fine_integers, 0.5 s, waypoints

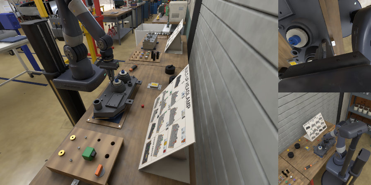R 301 -49 973, 0 0 -100, -100 4 0, 11. Base. Camera 649 -701 1417, -20 76 -63, 97 23 -3
30063,-4929,97316,21706,-22669,15,1095,0,0,0

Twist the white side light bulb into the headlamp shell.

30063,-4929,97316,21613,-22780,15,2599,9,12,-3
